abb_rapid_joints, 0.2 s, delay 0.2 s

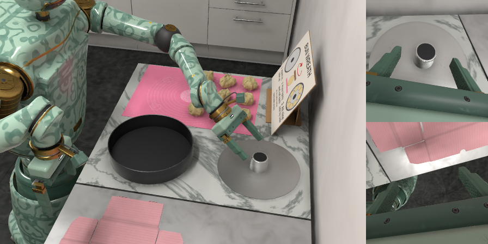R joints 75 96 -41 128 154 -132 84, 342 -417 198, 0 0 -100, 0 -100 0, 110. L joints 92 7 -91 65 50 -55 -105, 745 -26 75, 77 -25 -59, -31 -95 0, 90. Torso joints 222. Base. Camera 794 -999 964, -20 74 -64, 97 26 0
T_ROB_R: MoveAbsJ [75.4,96.3,-41.0,128.3,154.0,-132.0,83.7], vmax, fine, tool0;
T_ROB_R: g_MoveTo 110.0;
T_ROB_L: MoveAbsJ [91.9,7.4,-90.7,64.8,49.8,-54.5,-104.6], vmax, fine, tool0;
T_ROB_L: g_MoveTo 90.0;
Set_torso [222.3];
Set_base [0.0,0.0,0.0];

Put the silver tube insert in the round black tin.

T_ROB_R: MoveAbsJ [75.4,96.3,-41.1,128.2,153.9,-132.0,83.6], vmax, fine, tool0;
T_ROB_L: MoveAbsJ [90.5,3.7,-91.5,56.4,49.0,-49.0,-108.3], vmax, fine, tool0;
Set_base [0.1,-0.1,0.0];
